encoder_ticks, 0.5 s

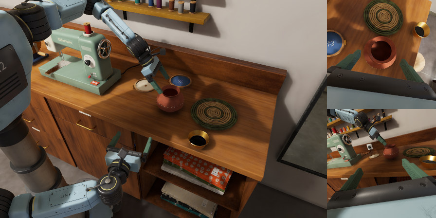R joints 17 1 -34 76 -82 60 -89, 381 137 132, -4 100 -4, 100 4 -1, 110. L joints 90 92 -121 114 49 -33 -136, 398 479 144, 57 1 -82, 0 -100 -1, 110. Torso joints 477. Camera 622 -334 742, -20 72 -67, 96 27 0
2238,2057,1660,2909,1110,2726,1036,110,3071,3098,674,3347,2607,1670,504,110,477

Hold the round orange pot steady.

2238,2057,1660,2909,1110,2727,1036,110,3024,2996,658,3247,2558,1733,592,110,477
